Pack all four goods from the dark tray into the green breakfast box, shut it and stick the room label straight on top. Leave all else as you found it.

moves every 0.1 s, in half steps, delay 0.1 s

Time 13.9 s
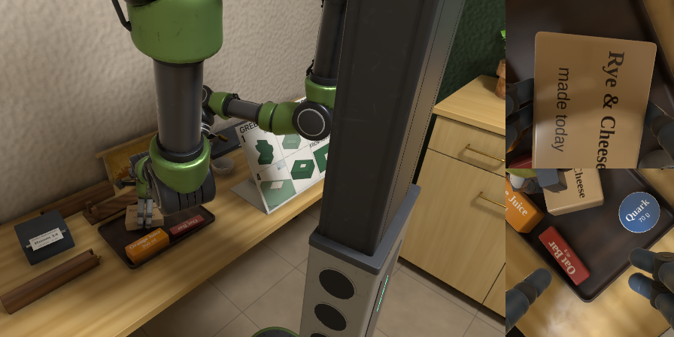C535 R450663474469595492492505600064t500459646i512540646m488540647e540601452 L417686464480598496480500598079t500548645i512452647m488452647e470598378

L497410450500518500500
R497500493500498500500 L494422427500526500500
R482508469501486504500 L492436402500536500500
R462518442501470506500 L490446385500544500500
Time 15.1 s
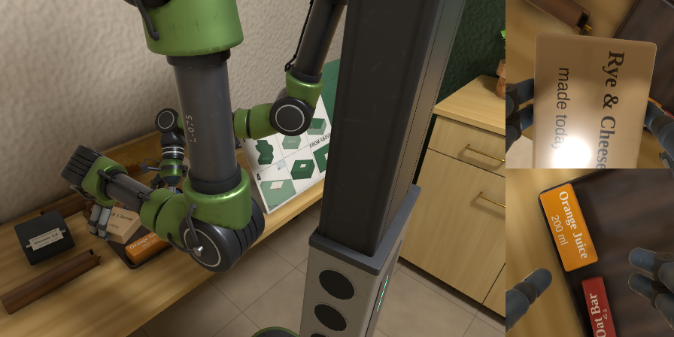C535 R431672447466591476445502584064t500459646i512540646m488540647e520598456 L412658418481598509541499591079t500548645i512452647m488452647e491600354

R458520433498464510500 L492470408498534500500
R476510462 L496482446498520500500
hold
hold
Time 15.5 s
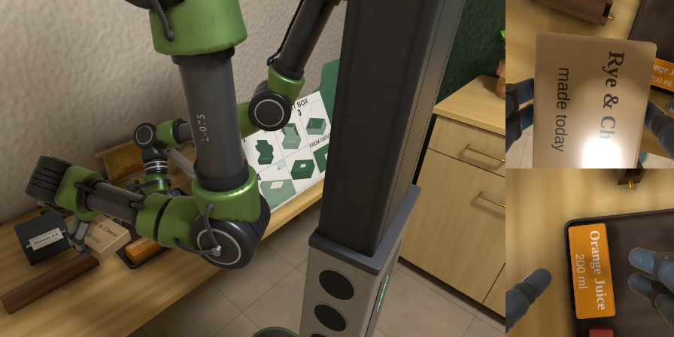C535 R425675437467589469431500572064t500459646i512540646m488540647e511595455 L411653404483598513557499582079t500548645i512452647m488452647e492600355

hold
hold
hold
hold
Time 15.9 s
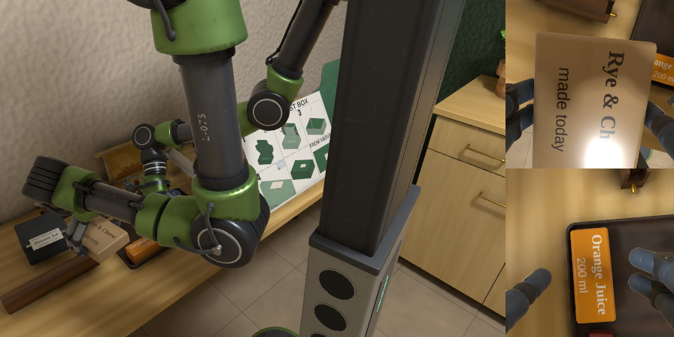C535 R425675437467589468430500572064t500459646i512540646m488540647e511595455 L411653404483598512557500582079t500548645i512452647m488452647e492600355

hold
L500500500
hold
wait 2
R506522501
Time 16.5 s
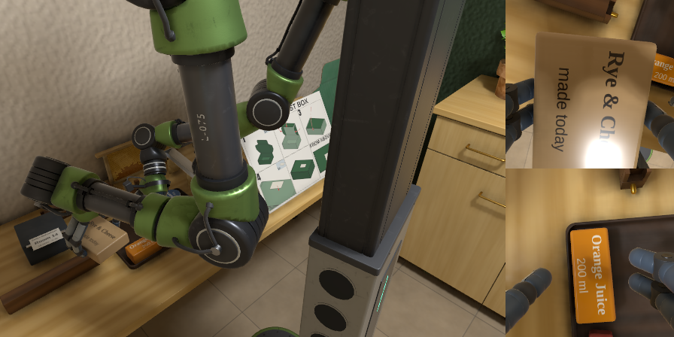C535 R425675437467589468430500572064t500459646i512540646m488540647e511595455 L410653404484598512557500582079t500548645i512452647m488452647e492600356

R506544501
R505560503
R503560503
R503554503
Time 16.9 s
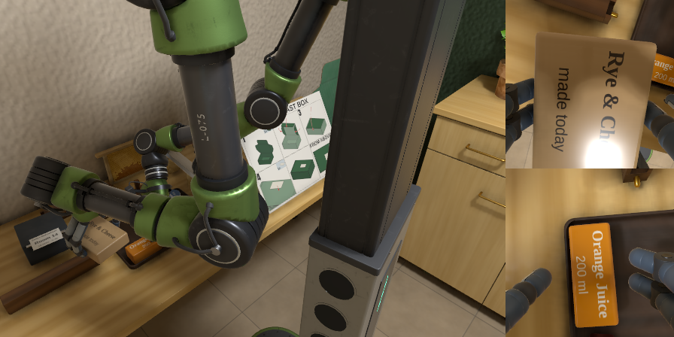C535 R425681437467589468430500572064t500459646i512540646m488540647e507593456 L410653404483598512557500582079t500548645i512452647m488452647e492600356

R504548501
R504544501
R504538501
R504526501502502498500
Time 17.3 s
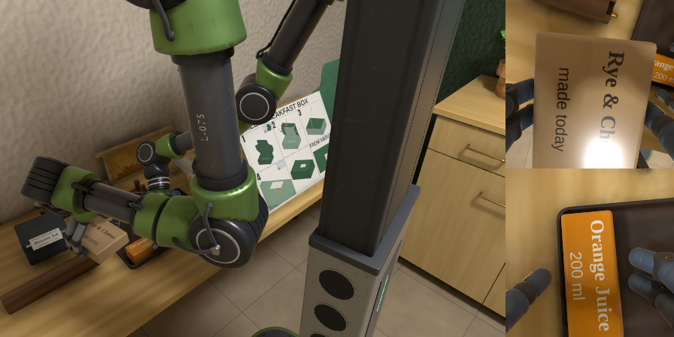C535 R425689437467589468430500572064t500459646i512540646m488540647e501591457 L410654404484598512557500582079t500548645i512452647m488452647e492600356

hold
hold
R502500498500500500500t500504500i500496500m500496500
Rt500512500i500488500m500488500
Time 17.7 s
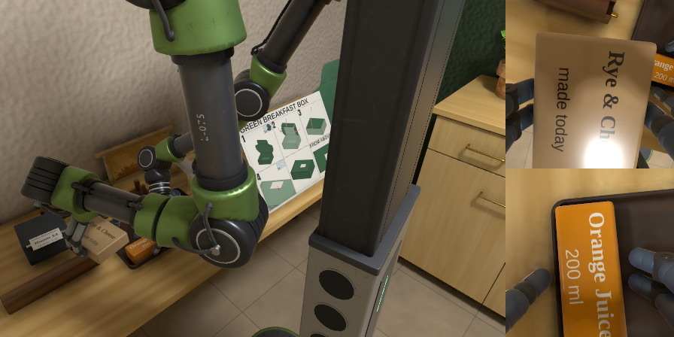C535 R425692437468589469431500572064t500459646i512540646m488540647e499590457 L410654404484598512557500582079t500548645i512452647m488452647e492600356

Rt500512500i500488500m500488500
R502498500t500512500i500488500m500488500
Rt500501499i500501500m500500499
Rt500506498i500497499m500496499
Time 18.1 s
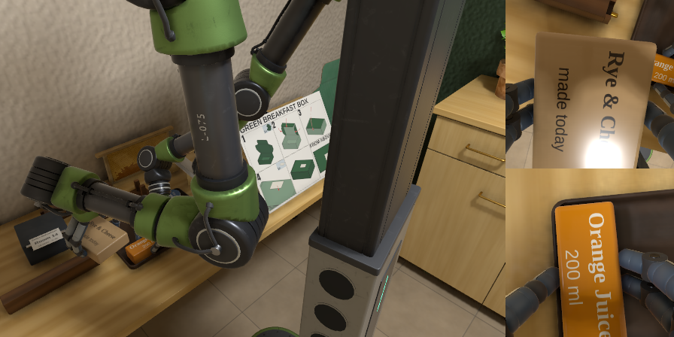C535 R425692437468589469431500572046t500469646i512531647m488531647e499589457 L410654404484598512557500582079t500548645i512452647m488452647e492600356

Rt500512496i500492498m500492498
Rt500514496i500489498m500489498
Rt500515496i500488497m500487497
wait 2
R502486500
R502468500
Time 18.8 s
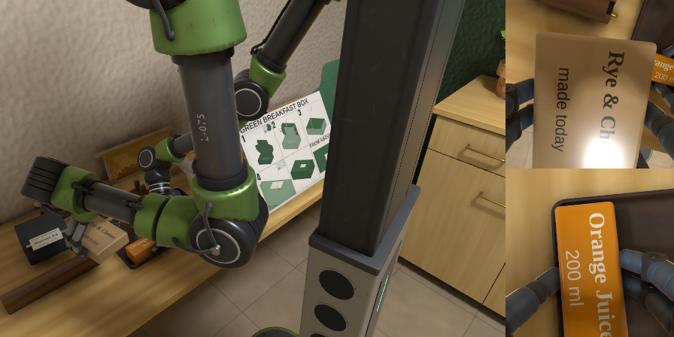C535 R425692437468589469431500572043t500471645i512530646m488530646e499590457 L410654404484598512557500582079t500548645i512452647m488452647e492600356

R502438500
R504414501
R507400506500506500500
R514404511500512500500
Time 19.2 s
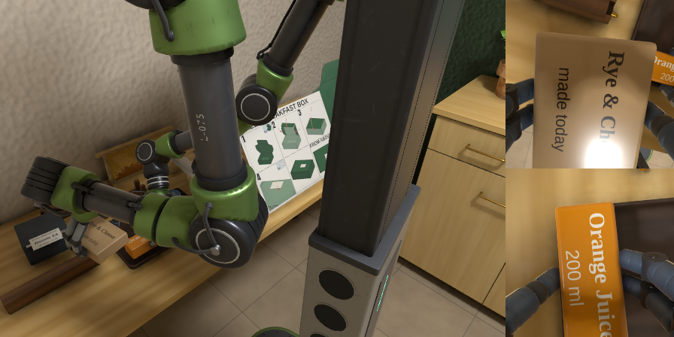C535 R425683437468589469431500572043t500471645i512530646m488530646e508594456 L410654404484598512557500582079t500548645i512452647m488452647e492600356

R519420523500522500500
R524436530500530502500
R528450539500538502500
R533460543500542502500
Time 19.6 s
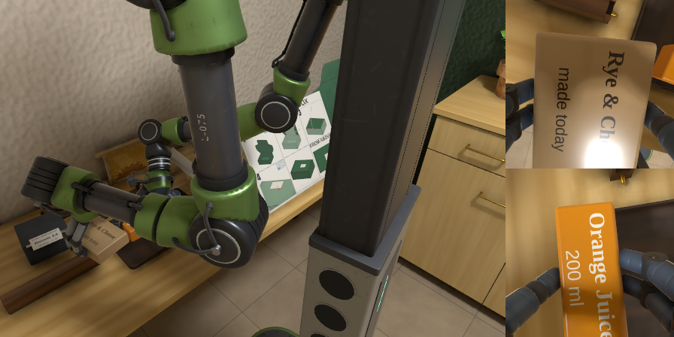C535 R427671441464589473440500580043t500471645i512530646m488530646e520598455 L410654404484598512557500582079t500548645i512452647m488452647e492600356

R536468547500546500500
R538472550498548500500
R537474552500550500500
R537476552500550500500
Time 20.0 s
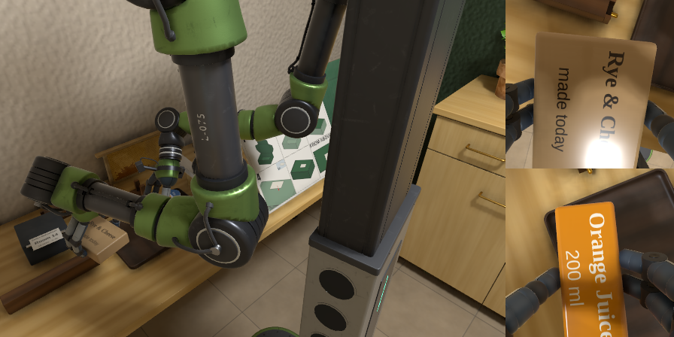C535 R432667447459589481458500591043t500471645i512530646m488530646e529600454 L410654404484598512557500582079t500548645i512452647m488452647e492600356

R537476552500550500500
R535476551500552502500
R535476551500552502500
R535476551500552502500
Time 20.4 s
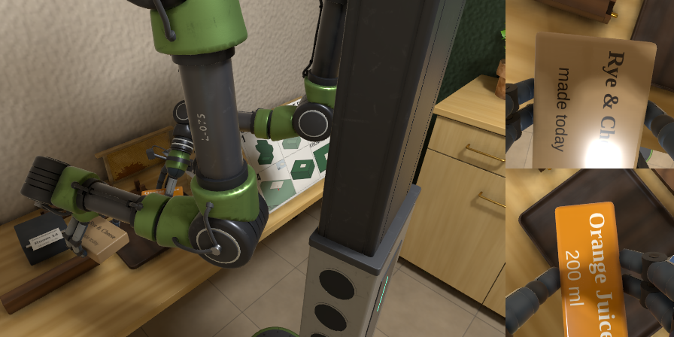C535 R437663457456589494487500599043t500471645i512530646m488530646e543601450 L410654404484598512557500582079t500548645i512452647m488452647e492600356

R536474549500550500500
R535474551502550500500
R536474549502550500500
R535476551502552500500
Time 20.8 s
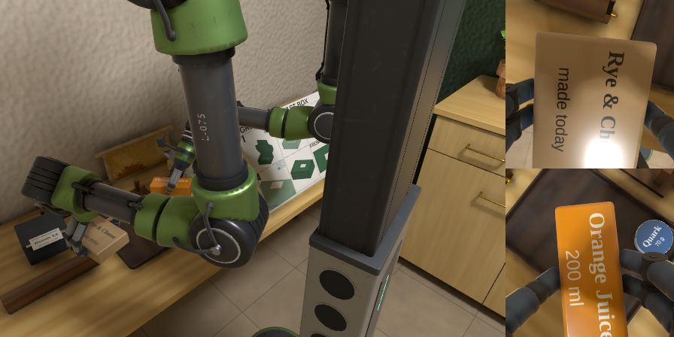C535 R443659465456589506514500599043t500471645i512530646m488530646e551600447 L410653404484598512557500582079t500548645i512452647m488452647e492600356

R535476551500552500500
R535476551500550500500
R535476551500550500500
R532476548502548502500
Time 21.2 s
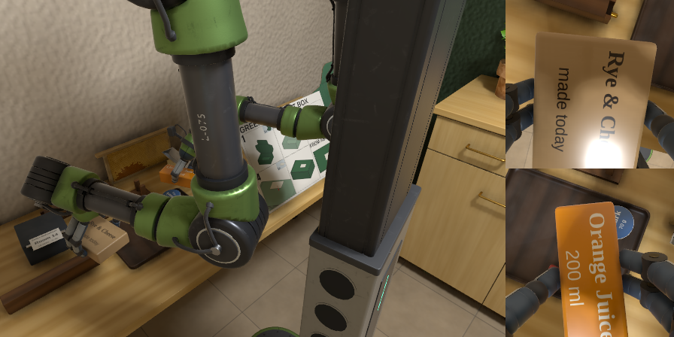C535 R448656474459590518540500591043t500471645i512530646m488530646e557600444 L410653404484598512557500582079t500548645i512452647m488452647e491600356

R525482534502536502500
hold
R509494506
hold
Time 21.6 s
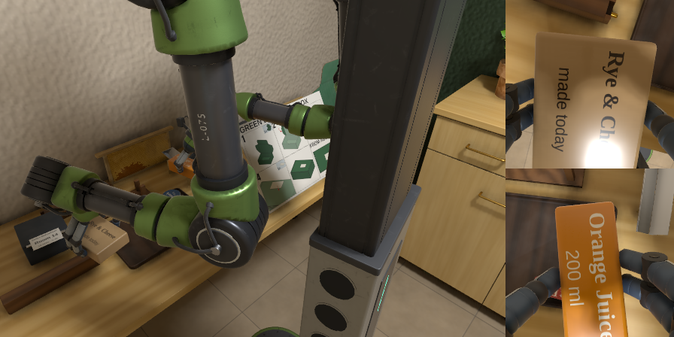C535 R451653479463589525557500582043t500471645i512530646m488530646e560599442 L410653404484598512557500582079t500548645i512452647m488452647e491600356

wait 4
L504496499
hold
hold
hold
B499500500
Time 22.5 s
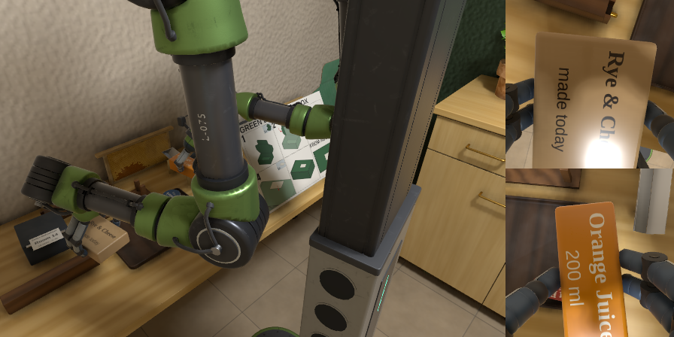C535 R452653479463589526557500582043t500471645i512530646m488530646e560599442 L411653404484598512557500582079t500548645i512452647m488452647e492600356

B493497499
B483492498
R507496497500500500500 B470487497
B459483496
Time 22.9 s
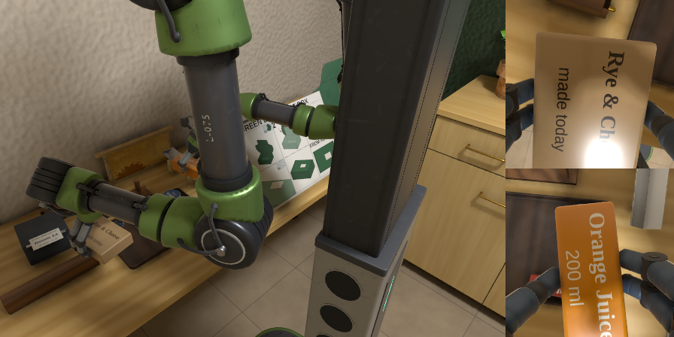C535 R457654479463589526557500582043t500471645i512530646m488530646e568599440 L416654403484598512557500582079t500548645i512452647m488452647e499600354

B450479494
B444476493
B440475493
B440475494
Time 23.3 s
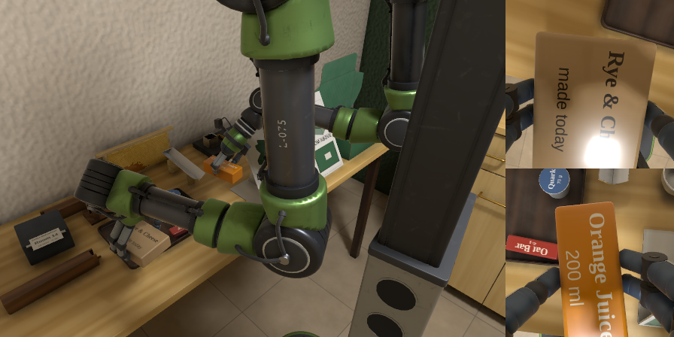C535 R485653474463589527559500581043t500471645i512530646m488530646e593599434 L443653400484598512559500581079t500548645i512452647m488452647e522600350

B444476494
B450479494
B458482495
B469487497
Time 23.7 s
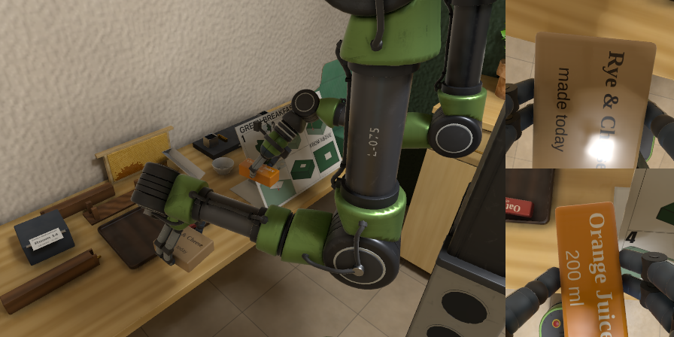C535 R509653470464589527560500580043t500471645i512530646m488530646e615599429 L465653397484598512560500580079t500548645i512452647m488452647e544600345

B481492498
B493496499
B499494499
B501488497
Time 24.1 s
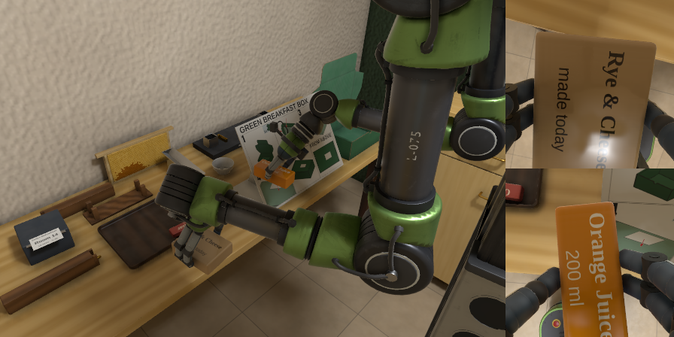C535 R515653470464589528561500580043t500471645i512530646m488530646e621599428 L471653396484598513561500580079t500548645i512452647m488452647e549600345

R500500502 B501480495
B501472494
B500464492
B499456490
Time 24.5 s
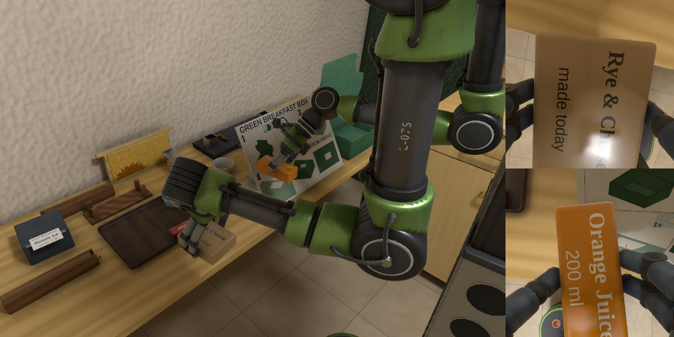C535 R522653480465589528562500578043t500471645i512530646m488530646e629599436 L477653407484598513562500579079t500548645i512452647m488452647e555600354

B500450489
B500445488
B501441487
B501437486
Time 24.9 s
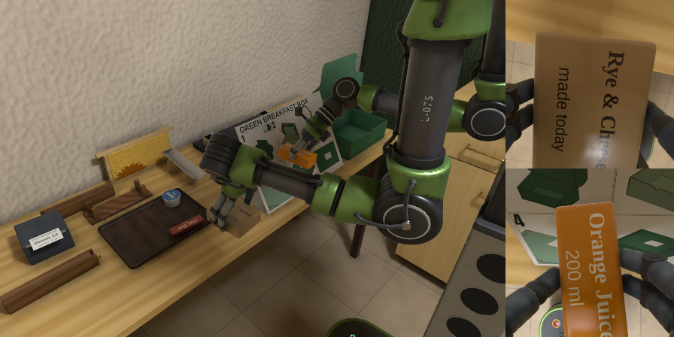C535 R540653500466589529565500576043t500471645i512530646m488530646e644599453 L491653429485598513565500576079t500548645i512452647m488452647e568600373

B501434486
B500431485
B499429484
B499428484
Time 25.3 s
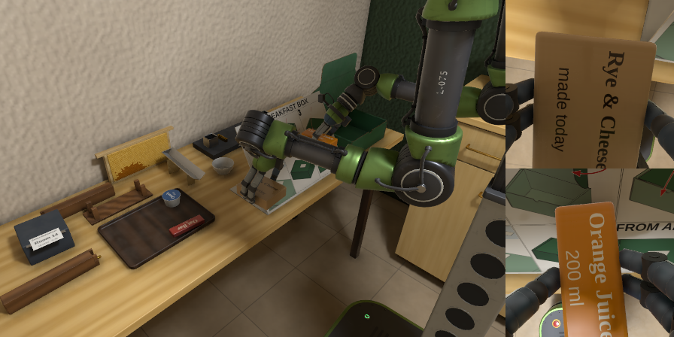C535 R562653525467589531568500573043t500471645i512530646m488530646e665599473 L511653456485598514568500573079t500548645i512452647m488452647e585600397

B500429484
B500431485
B500433485
B500436486
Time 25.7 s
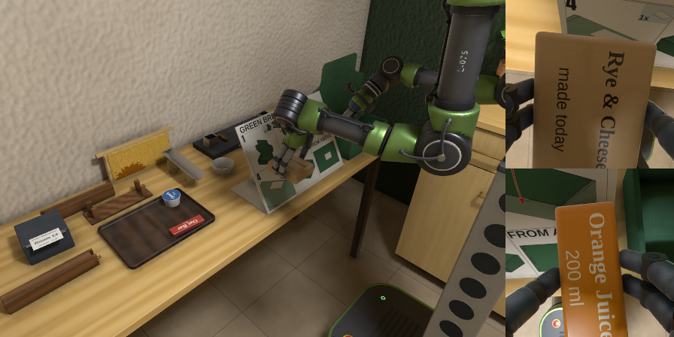C535 R587653549468589532571500570043t500471645i512530646m488530646e686599492 L533653483486598514571500570079t500548645i512452647m488452647e603600420

B501440487
Rt500513497i500487497m500487497 B500445488
B500450489
B500457490
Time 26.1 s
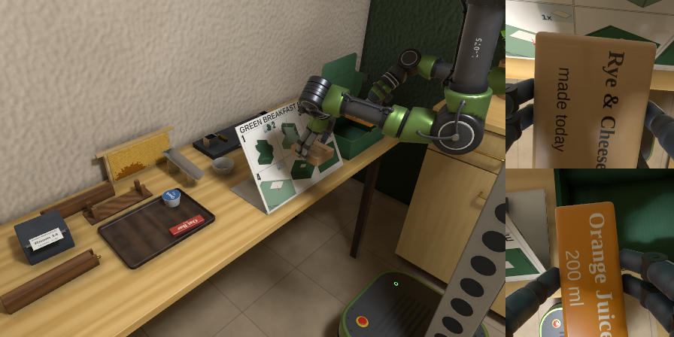C535 R607653568469589533574500568043t500470645i512530646m488530646e705599507 L551653503486598515574500568079t500548645i512452647m488452647e619600438

B501464492
B500471493
B500478495
B500487497
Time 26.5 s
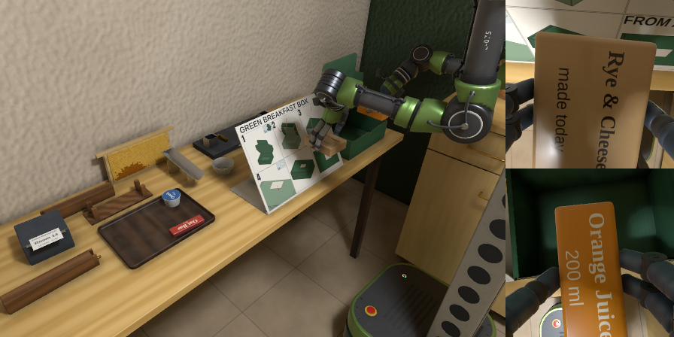C535 R618653577470589534575500566043t500470645i512530646m488530646e713599514 L560653514487598515575500566079t500548645i512452647m488452647e626600446

B501494499
hold
hold
hold
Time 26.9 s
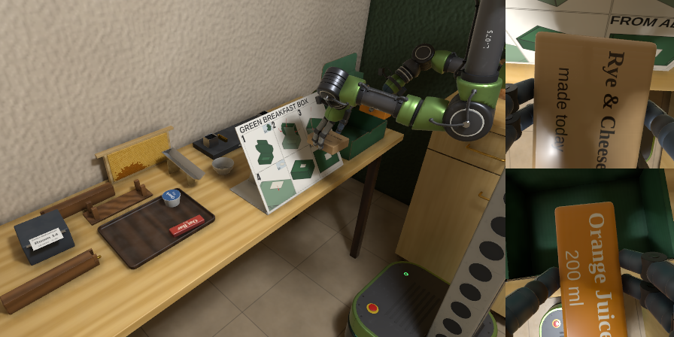C535 R620653579470589534575500566043t500470645i512530646m488530646e716599516 L562653516487598515575500566079t500548645i512452647m488452647e629600449

hold
hold
R513506536 L533494535
R519512572500498500500 L559492573500498500500
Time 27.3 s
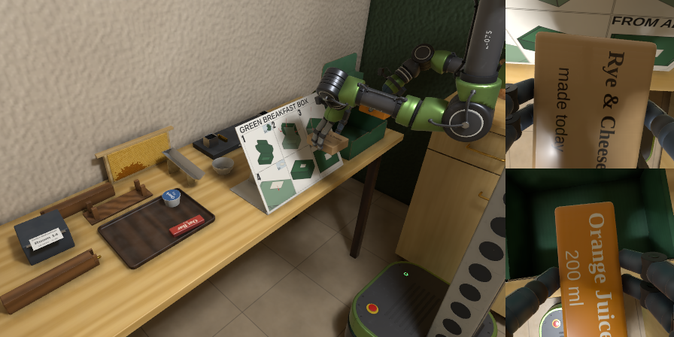C535 R620654579470589534575500566043t500470645i512530646m488530646e716599516 L562653516487598515575500566079t500548645i512452647m488452647e629600449

R526518604 L584490605
R528522616500496500500 L594490616
R530522619 L598490620502498500500
R530522621500496500500 L600490620502498500500
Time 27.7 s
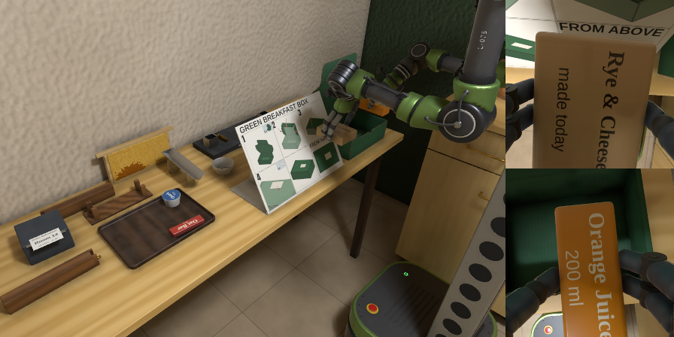C535 R624657596469589533574500567043t500470645i512530646m488530646e707600522 L575652533486598514574501567079t500548645i512452647m488452647e625600447

R532522621 L602490620
R530520613502496500500 L602488622502498500500
R523514584 L600488620502498500500
L598488622
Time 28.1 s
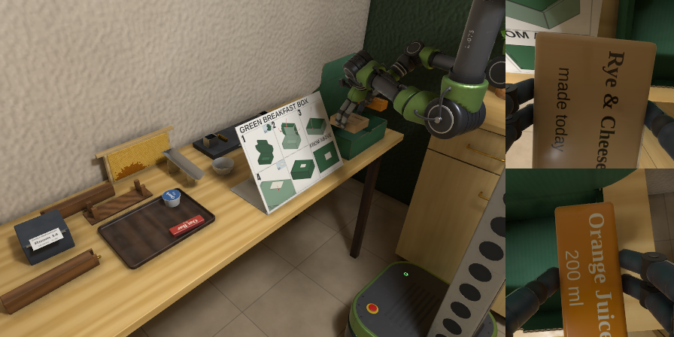C535 R628661614468589533573500569043t500470645i512530646m488530646e699601532 L590651552486598514573501568079t500548645i512452647m488452647e620601453

R506500518500500500500 L594492620502498500500
L582500617
L552518609
R502498496 L516540602
